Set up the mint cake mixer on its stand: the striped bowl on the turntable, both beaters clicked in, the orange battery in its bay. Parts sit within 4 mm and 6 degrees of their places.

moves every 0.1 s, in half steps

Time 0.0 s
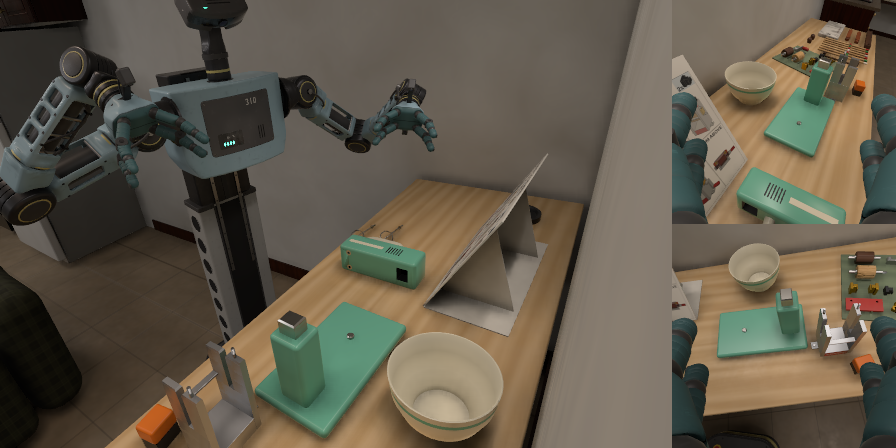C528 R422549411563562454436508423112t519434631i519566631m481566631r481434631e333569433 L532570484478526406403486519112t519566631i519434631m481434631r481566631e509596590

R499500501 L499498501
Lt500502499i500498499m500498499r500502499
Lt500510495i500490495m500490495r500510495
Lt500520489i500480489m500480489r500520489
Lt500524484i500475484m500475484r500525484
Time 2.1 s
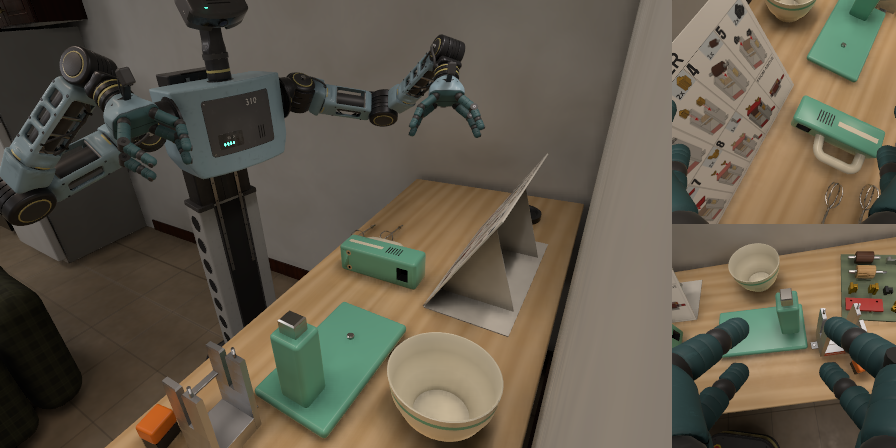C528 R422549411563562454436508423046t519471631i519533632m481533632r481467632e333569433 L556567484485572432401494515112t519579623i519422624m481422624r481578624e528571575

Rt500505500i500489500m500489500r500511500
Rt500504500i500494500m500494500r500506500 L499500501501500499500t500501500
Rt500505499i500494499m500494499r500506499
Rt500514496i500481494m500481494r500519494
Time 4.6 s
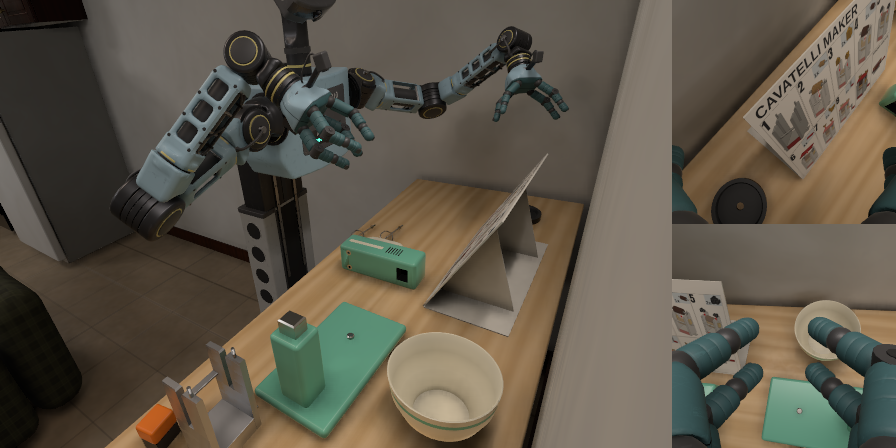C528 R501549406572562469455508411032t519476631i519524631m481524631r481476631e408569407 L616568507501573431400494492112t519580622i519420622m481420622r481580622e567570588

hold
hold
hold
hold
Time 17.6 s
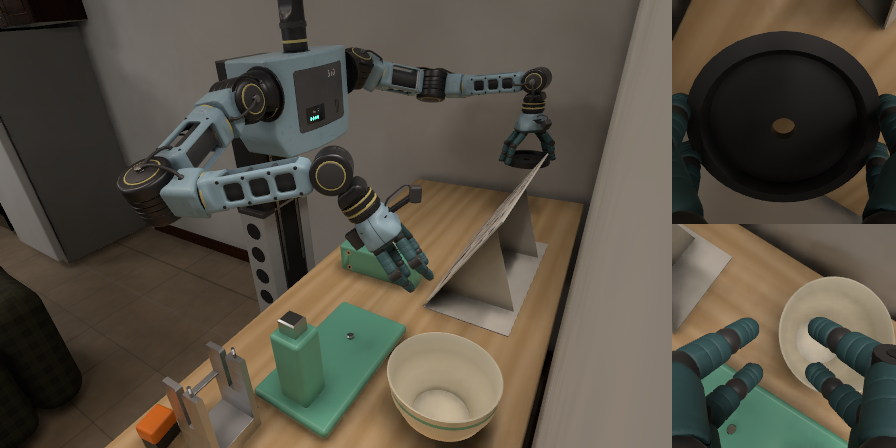C528 R523602389556582489497488401032t519476631i519524631m481524631r481476631e416563406 L633608540500600495400500494112t519567630i519432630m481431630r481568630e569559585

R533628479494482514500 Li501525506m501529507r501471507
R521606487496488510500 Li501525506m501529506r501471506
R508568497 Li501525506m501530507r501471506
R500534500 Li501525506m501530507r501471506
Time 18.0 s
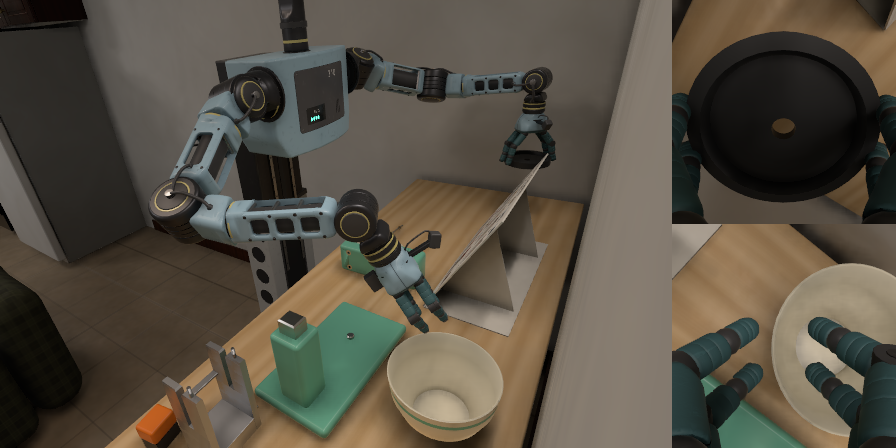C528 R527620386551586491506487401032t519476631i519524631m481524631r481476631e424573408 L633609540500600495400500494112t518567630i519432630m481431630r481568630e569559585

hold
hold
hold
hold
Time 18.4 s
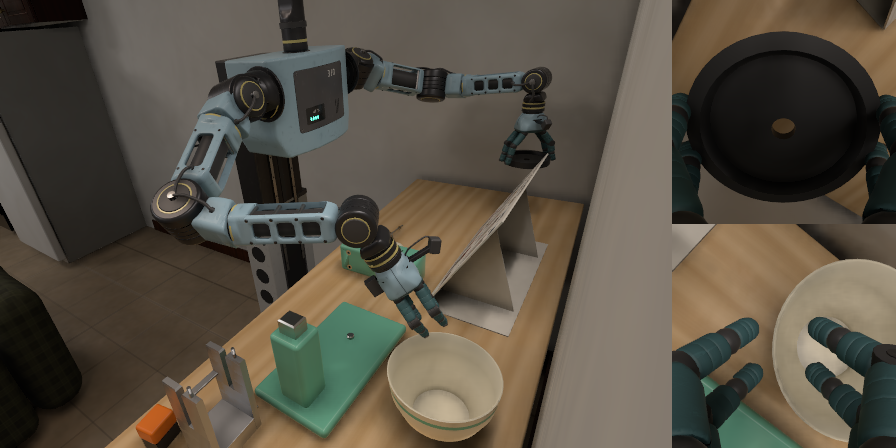C528 R527622386551586491506486401032t519476631i519524631m481524631r481476631e425573408 L633609540500600495400500494112t518567630i519432630m481431630r481568630e569559585

hold
R499518501
R499538501499500501500
R499556501
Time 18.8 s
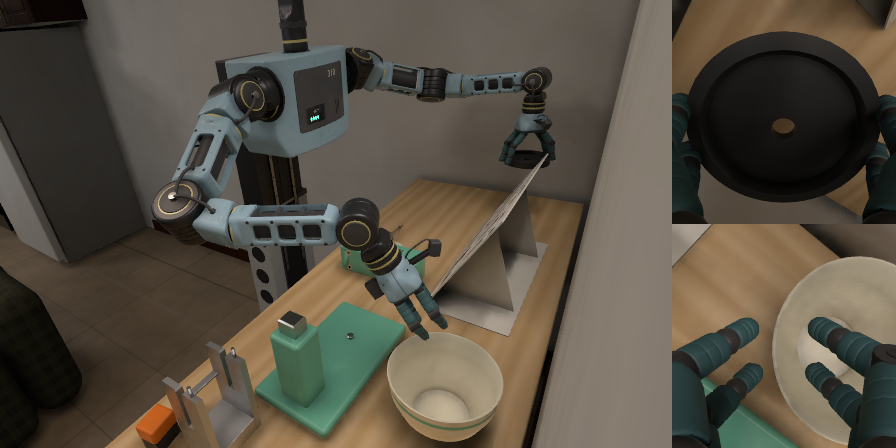C528 R527624386551586491506486401032t519476631i519524631m481524631r481476631e425574409 L633608540500600495400500494112t518567630i519432630m481431630r481568630e569559585

R499562501t500505500i500495500m500495500r500505500
R497562500
R497556503t500505500i500495500m500495500r500505500e510526516
R497538503t500505500i500495500m500495500r500505500e507522513
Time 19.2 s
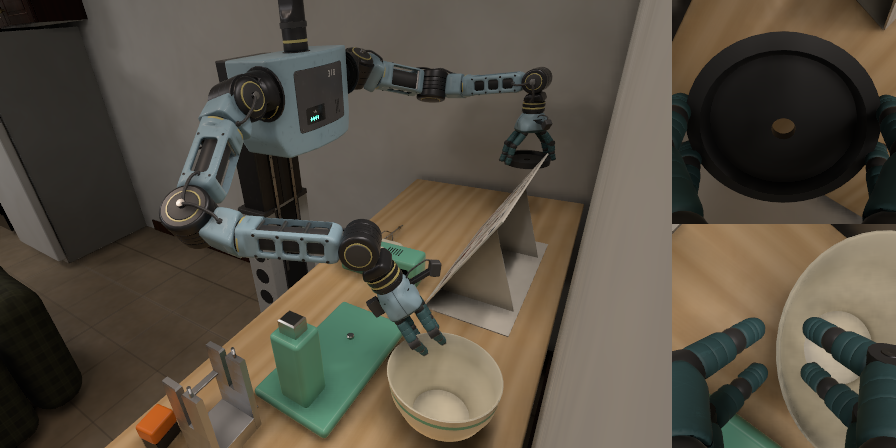C528 R528634386550586491506486401023t519480631i519520631m481520631r481480631e426578411 L633609540500600495400500494112t518567630i519432630m481431630r481568630e569559585

Rt500505500i500495500m500495500r500505500
Rt500505500i500495500m500495500r500505500
Rt500505500i500495500m500495500r500505500
Rt500505500i500495500m500495500r500505500
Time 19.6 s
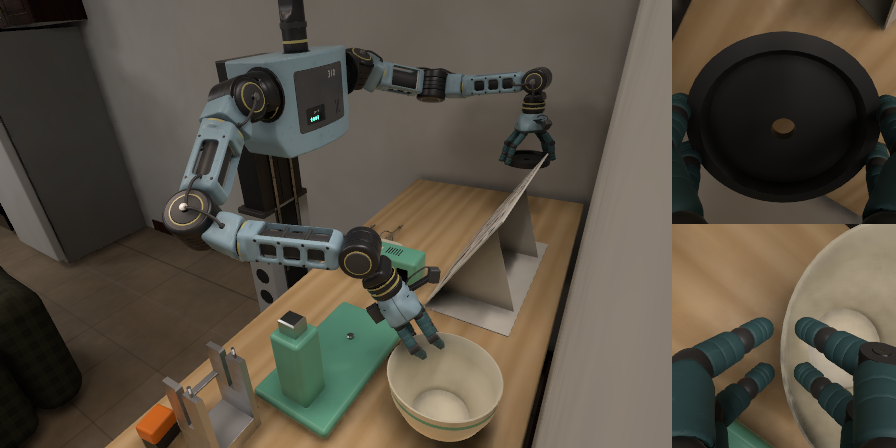C528 R528637386550586491506486401012t519486631i519514631m481514631r481486631e426579412 L633609540500600495400500494112t518567630i519432630m481431630r481568630e569559585

Rt500505500i500495500m500495500r500505500
Rt500505500i500495500m500495500r500505500
Rt500505500i500495500m500495500r500505500
Rt500505500i500495500m500495500r500505500
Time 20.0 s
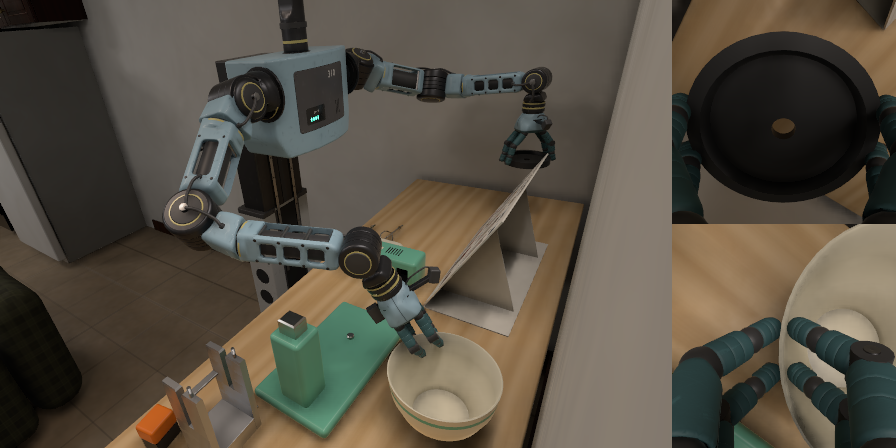C528 R528637386550586491506486401001t519492631i519509631m481509631r481491631e426579412 L633609540500600495400500494112t518567630i519432630m481431630r481568630e569559585

Rt500501500i500499500m500499500r500505500
Rt500515492i500477487m500477487r500522488
Rt500529479i500459465m500459465r500539466
Rt500536468i500452445m500452445r500546446
Ri500453447m500453447r500545448
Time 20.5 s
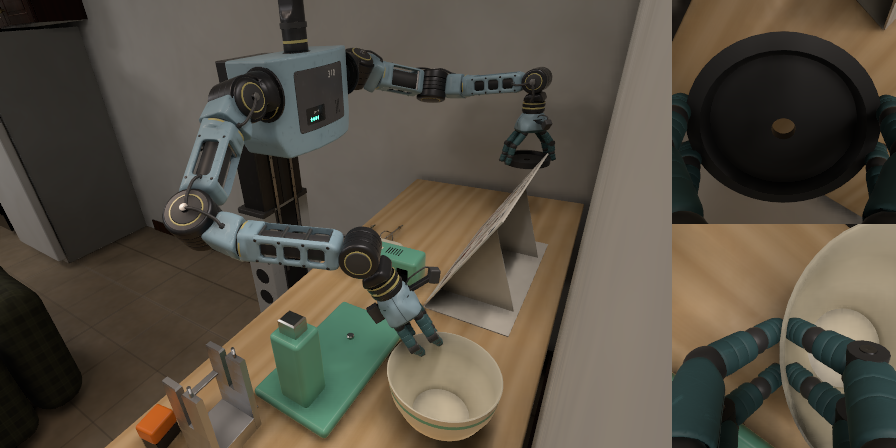C528 R528637386550586491506486401000t519495630i519507630m481507631r481495630e426579412 L633609540500600495400500494112t518567630i519432630m481431630r481568630e569559585

R497486500t500534470 L497484500
R499462499t500534471r500544449 L497458500
R497434500 L494420494500498500500
R497412503 L486386483500496500500
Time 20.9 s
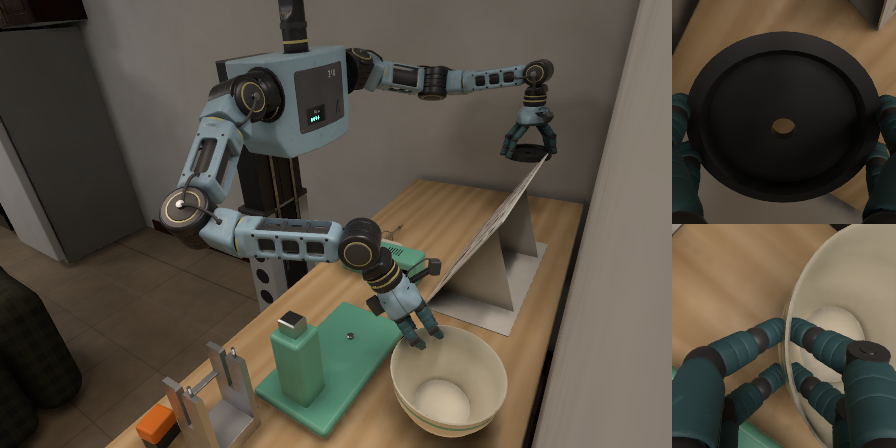C528 R528631386550586491506486401000t519496629i519507631m481507631r481496630e426578411 L633601539500600495400500493112t518567630i519432630m481431630r481568630e569557585

R490388513500498500500 L472370463500492500500
R483366528500496500500 L458370441500488500500
R473350544499494499500t499533472m500453446r500544450 L442386414500482500500e517452469
R466342557499492499500e467434479 L429408393500478500500e518446462
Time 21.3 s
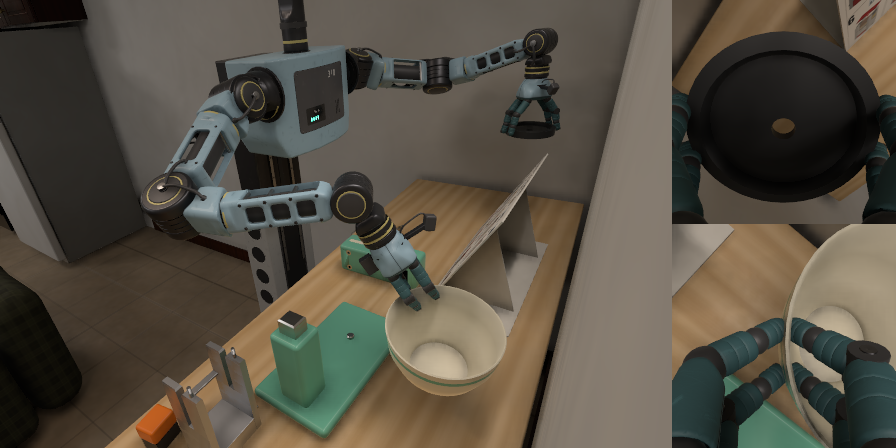C528 R525610390551586492508486401000t519496629i519507631m481507631r481496630e422569407 L626581529501600495401500486112t518567630i519432630m481431630r481568630e571551582

R460340565500492500500 L418436378500476500500e518446456
R458342571500492500500 L414464371500474500500e516466445
R458344574500492500500 L421484381500476500500e513476442
R458348574500490500500 L435494401499480501500e508484449
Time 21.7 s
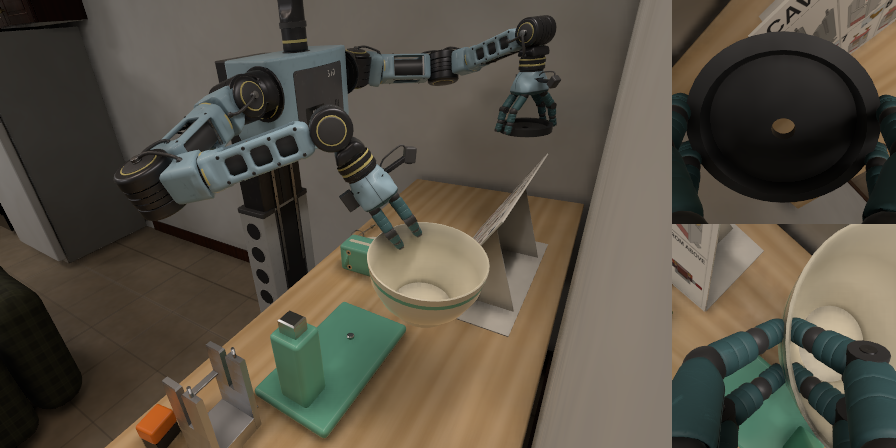C528 R519584401551586494512486402000t519496629i519507631m481507631r481496630e417558404 L614575509502600496404501473112t518567630i519432630m481431630r481568630e574544575

R462362566 L453498434499486501500e506486463
R467386555500492500500 L473500465
R476420538
R486454523
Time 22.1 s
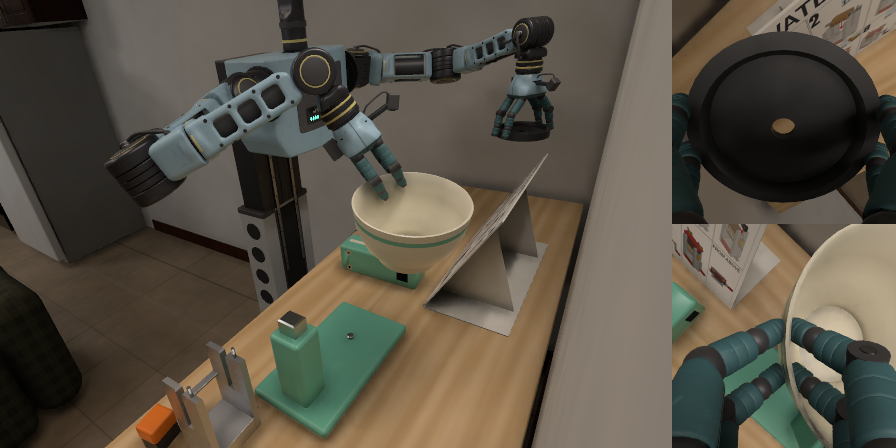C528 R514567409551586495515486402000t519496629i519507631m481507631r481496630e416551402 L610575502502600495405500468112t518567630i519432630m481431630r481568630e575543570

Rt500532473m500453445
hold
hold
Lt500483505i500524506m500531507
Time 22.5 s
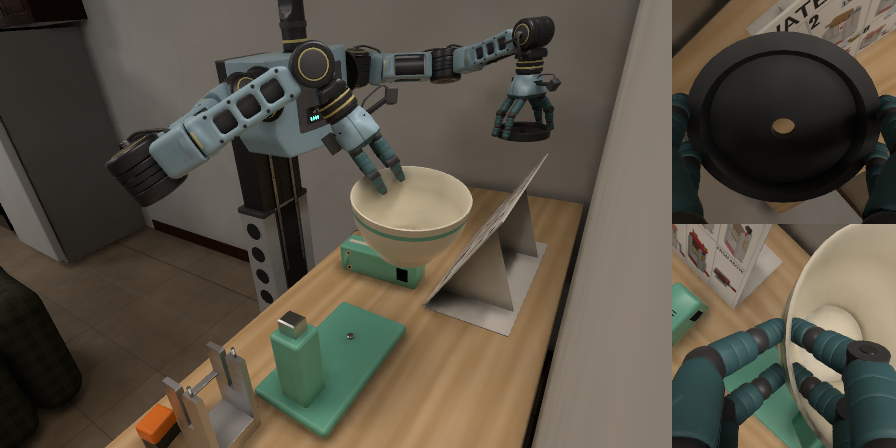C528 R514566410551586496515486402000t519496629i519507631m481507631r481496630e417551402 L610575502502600495405500468112t518567630i519432630m481431630r481568630e575543570

R497498503
hold
hold
L499498504
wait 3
B500500499
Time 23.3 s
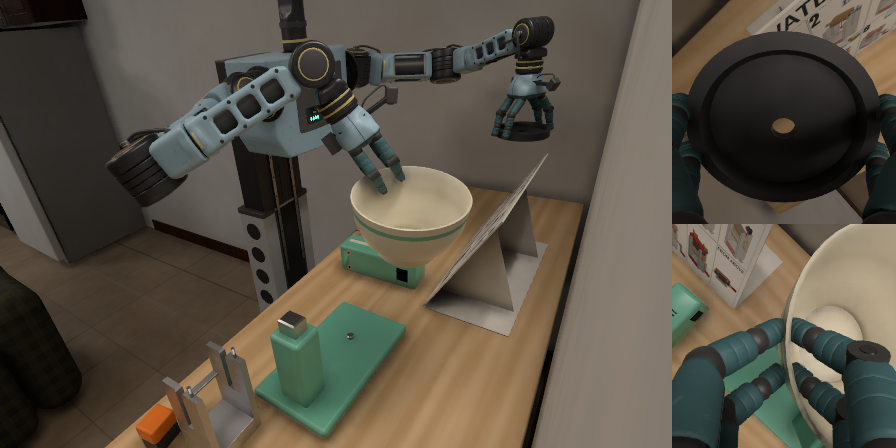C528 R514566410551586496516486402000t519496629i519507631m481507631r481496630e417551402 L610575502502600495405500468112t519567630i519432630m481431630r481568630e575543570

R497498503497500500500 B497496492
B491490480
Rt500532474i500453446m500453444r500544451 B485483465
B479477451
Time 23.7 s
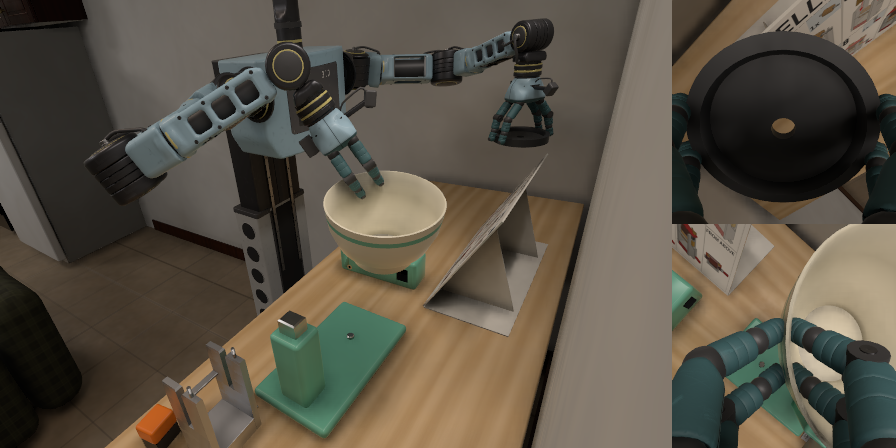C528 R501566406550586492509485401000t519496629i519507630m481507631r481496630e406551403 L603576491501600495403500475112t519567630i519432630m481431630r481568630e572543563

B474472439
B470468431
L496498501 B467466426
B466465424
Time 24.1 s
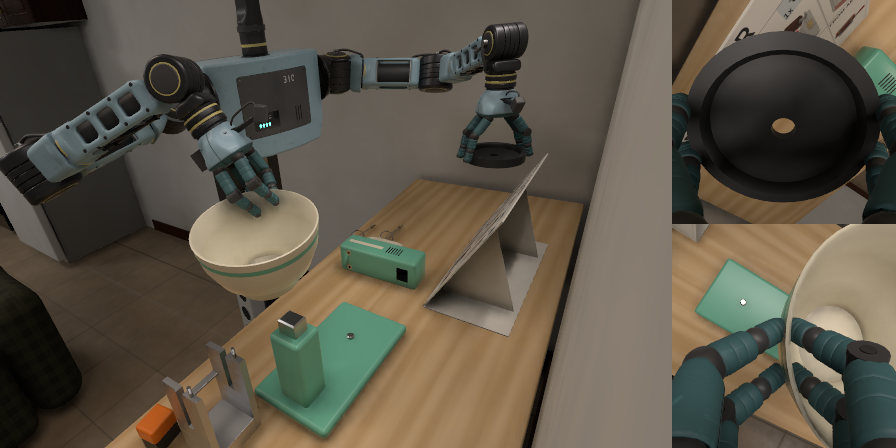C528 R457566396548586482489486402000t519496629i519507631m481507631r481496630e367550412 L574575459500600495400500495112t519567630i519432630m481431630r481568630e561543538

B467466425
B470469430
B473472438
Rt499532475 B478476448
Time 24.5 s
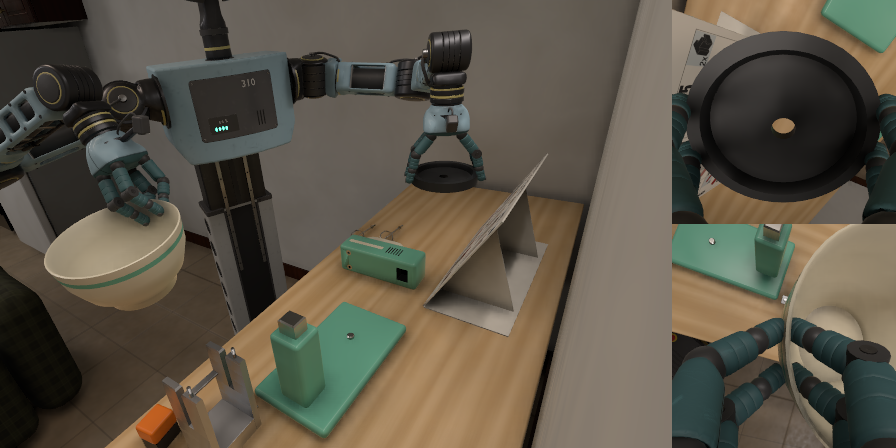C528 R414566395544586473470486406000t519496629i519507631m481507631r481496630e328551430 L541575434500600495401500515112t519567630i519432630m481431630r481568630e543543513

B483482461
B490489475
R506498503
hold
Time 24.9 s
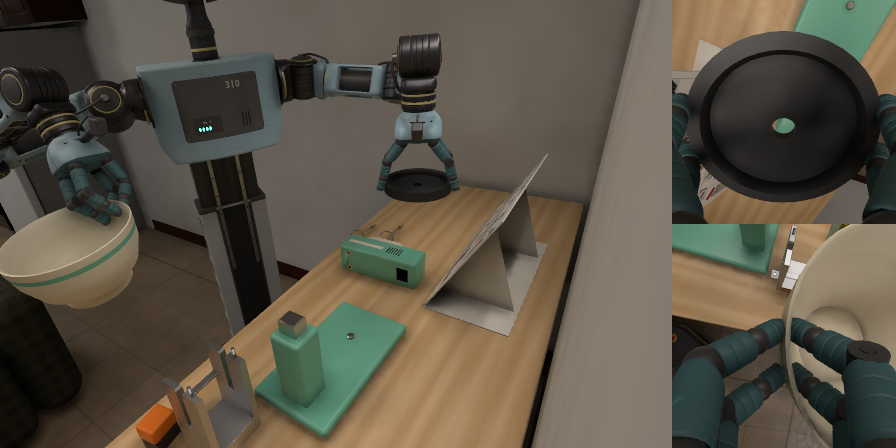C528 R400566397542586470464486408000t519496629i519507631m481507631r481496630e314551439 L530575428499600495402500521112t519567630i519432630m481431630r481568630e535543504

hold
hold
hold
hold
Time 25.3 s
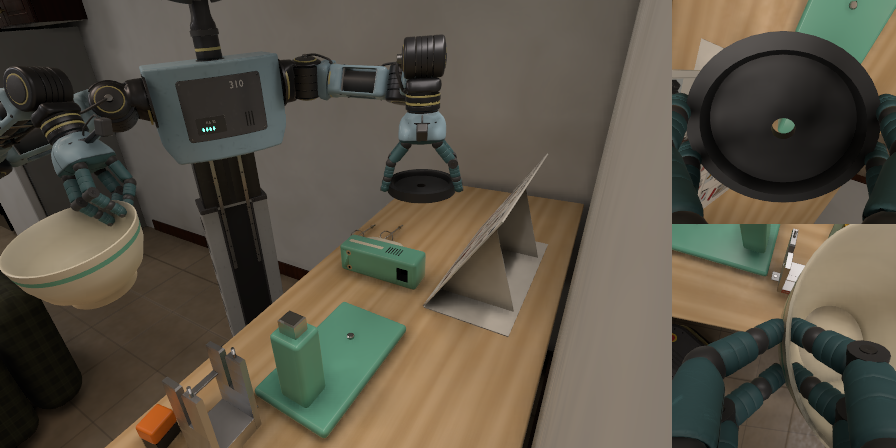C528 R402566397542586470464486408000t519496629i519507631m481507631r481496630e314551439 L531575428499600495402500520112t519567630i519432630m481431630r481568630e535543505

hold
hold
hold
hold
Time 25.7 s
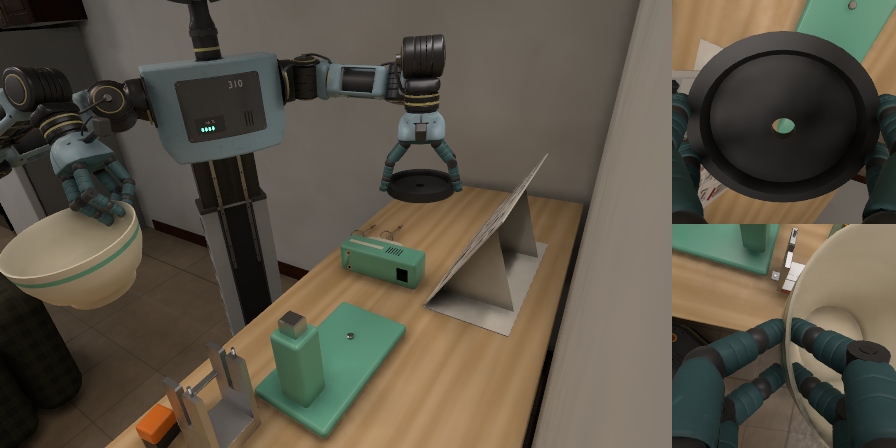C528 R402566397542586470464486408000t519496629i519507630m481507631r481496630e314551439 L531576428499600495402500520112t519567630i519432630m481431630r481568630e535543505

Rt500531476i500453445m500453443
hold
hold
L476500490500496500500
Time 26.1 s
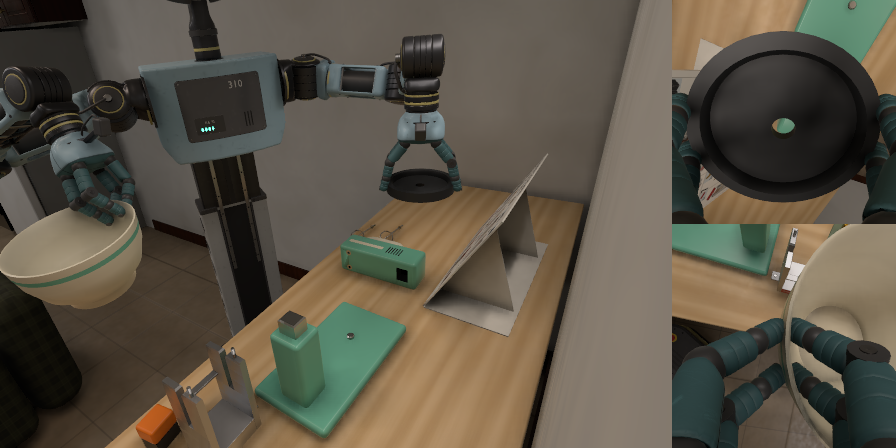C528 R401566397542586470464486408000t519496629i519507630m481507631r481496630e314551439 L531575428499600495402500520112t519567630i519432630m481431630r481568630e535543505

L448502476500490500500
L412506458500484500500
L387516443500478500500
L376540438500476500500t499483505i501523506m501532507r501471507
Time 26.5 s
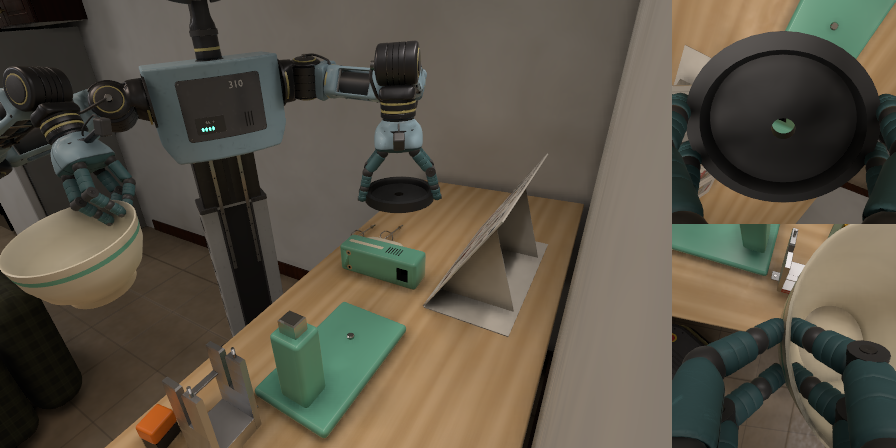C528 R402566397542586470464486408000t519496629i519507630m481507631r481496630e314551439 L517577421500600495401500511112t519567630i519432630m481431630r481568630e531543498

L377568439500476500500i501523506m501532507r501471507
L391600448500478500500i501523506m501532507r501471507
L408622456499482501500i501523506m501532507r501471507
L428640467497486500500i501523505m501532506r501471506
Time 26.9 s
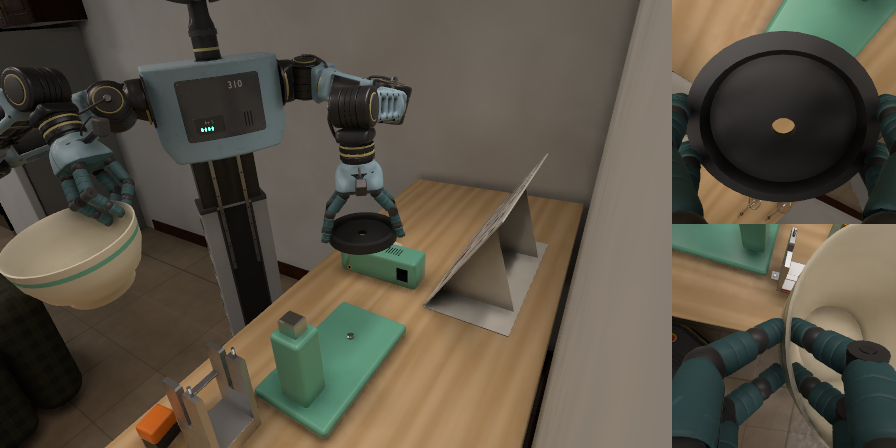C528 R401566397542586470464486408000t519496629i519507630m481507631r481496630e314551439 L500593412500600496400500499112t519567630i519432630m481431630r481568630e523549488

L443650475497488500500i501523505m501532506r501471506
L458658483i501523505m501532506r501471506
L470662490499494501500i501523506m501532507r501472506
L483664494
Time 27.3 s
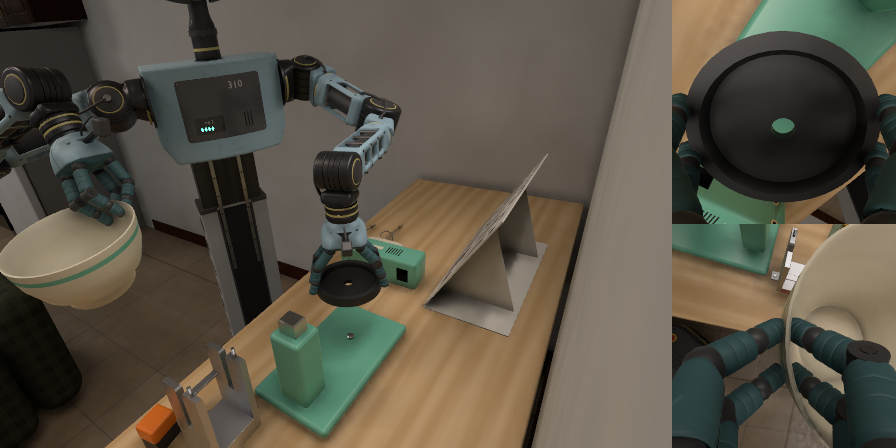C528 R401566397542586470464486408000t519496629i519507630m481507631r481496630e314551439 L493619408501600496400500494112t519567630i519432629m481431629r481568630e516559484

L492658500
L497632503i501524506m501532507r501472506
Rt499531477i500453444m500453442 L500602506
L503560506
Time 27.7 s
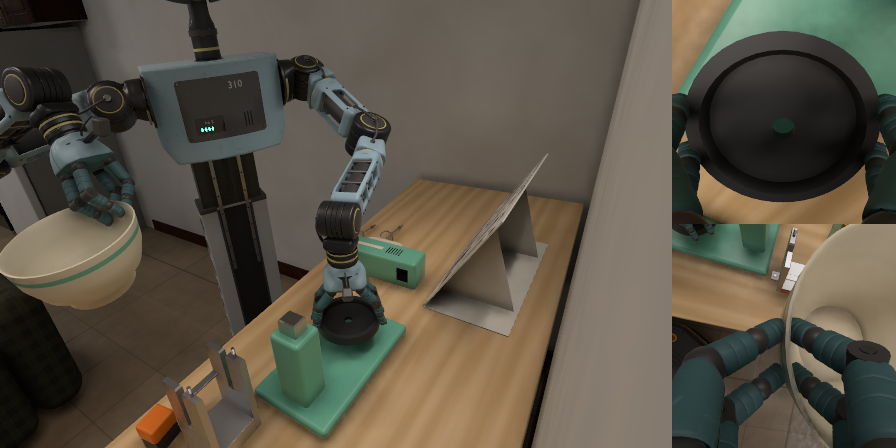C528 R401566397542586470464486408000t519496629i519507630m481507631r481496630e314551439 L492640408500600496400500494112t519567630i519432629m481431629r481568630e510567483

L504530504
hold
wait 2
Li501524506m501533507r501472506
L501504504i501524506m501533507r501472506
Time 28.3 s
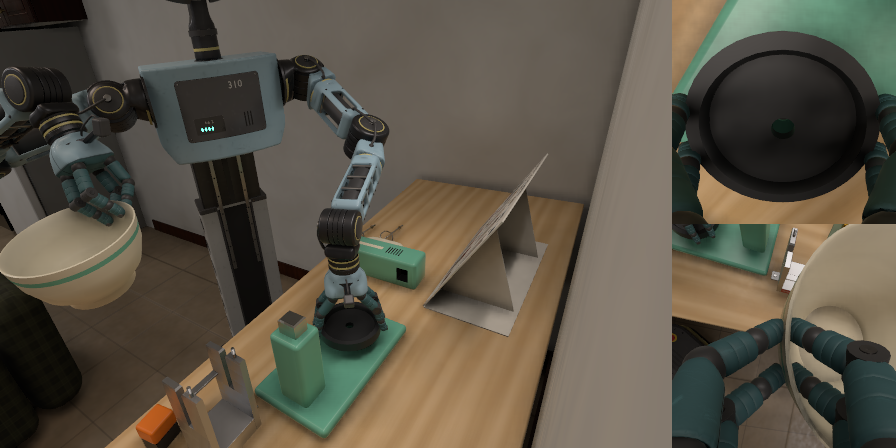C528 R401566397542586470464486408000t518496629i519507630m481507631r481496630e314551439 L492642408500600496400500494112t519567630i519432629m481431629r481568630e509568483

L501516504i501524506m501533507r501472506
L500528503i501524506m501533507r501472506
L500534503i501524506m501533507r501472506
L500528503t498483504i501524506m501533507r501473506
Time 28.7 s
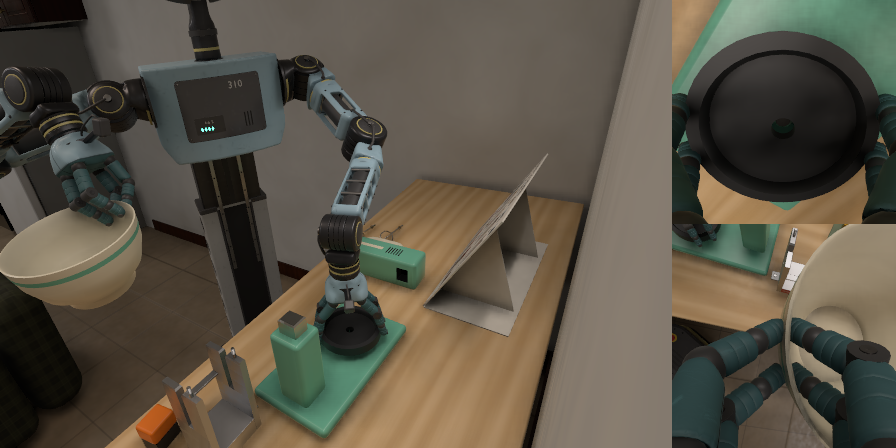C528 R401566397542586470464486408000t518496629i519507630m481507631r481496630e314551439 L492646408500600496400500494112t519567630i519432629m481431629r481568630e507570483

L501518504i501524506m501533507r501473506
Li501524506m501533507r501473506
Li501525506m501533507r501473506
Li501525506m501533507r501473506
Rt500530478i500453443m500453441r500544452 Li501525506m501533507r501473506
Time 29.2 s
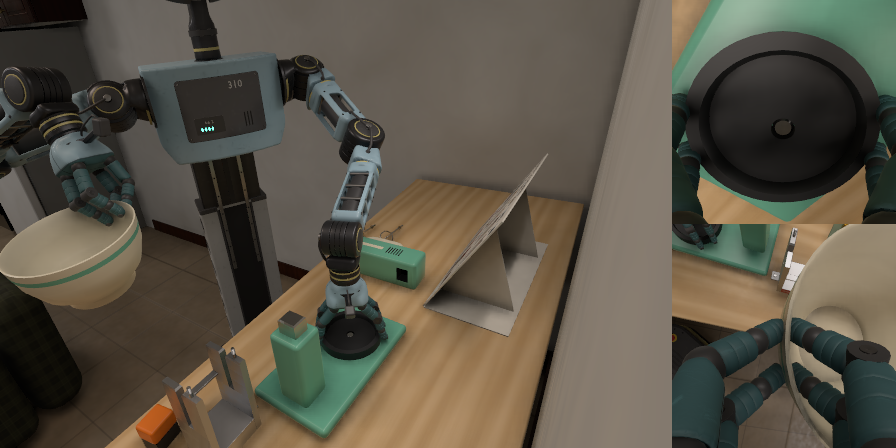C528 R401566397542586470464486408000t518496629i519507630m481507631r481496630e314551439 L492648408500600496400500494112t518566630i519432629m481431629r481568630e506570483

R500494503 Lt499488504i501518506m501525507r501480506
R501476501 Lt500496501i500506502m500508503r500493502
R506456497 L500496503t500501500i500499499m500499499r500501499
R516446484497498500500 Lt500503499i500497498m500497498r500503498
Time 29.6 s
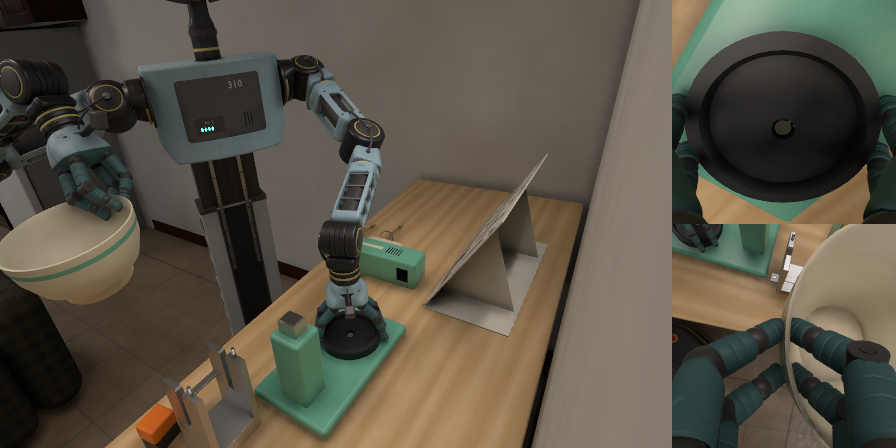C528 R402562396542586470464486408000t519496629i519507630m481507631r481495630e315551437 L492648408500600496400500494112t519568629i519430629m481429628r481569629e506570483

R531450469494496500500 Lt500505498i500495497m500495497r500505497
R551472446490492501500 Lt500514491i500486491m500487491r500513491
R565494432489490503500 L501496501t500511493i500489493m500490493r500509494
R565512432490492501500 L500476503t500507495i500495497m500495497r500506496
